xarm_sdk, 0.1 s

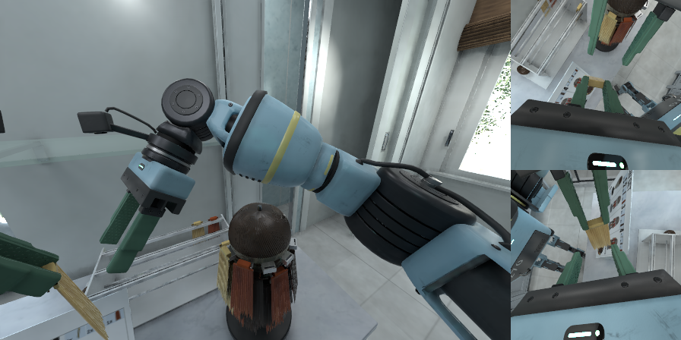R 400 160 423, -42 46 -78, 75 66 -1, 55. L 364 214 429, 34 -34 -88, -70 -71 0, 27. Base. Camera 213 -7 593, 94 -7 -34, -7 -100 0
right.set_servo_cartesian([400.2, 159.5, 423.3, -179.6, -38.7, 131.4])
right.set_gripper_position(421)
left.set_servo_cartesian([364.1, 214.1, 428.6, 180.0, -28.7, -44.4])
left.set_gripper_position(207)
base.move(0.0, 0.0, 0.0)

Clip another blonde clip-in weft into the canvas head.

right.set_servo_cartesian([392.3, 168.5, 414.2, -179.7, -38.7, 133.8])
right.set_gripper_position(425)
left.set_servo_cartesian([360.6, 206.0, 420.4, 179.8, -27.5, -46.1])
left.set_gripper_position(114)
base.move(0.0, 0.1, 0.0)
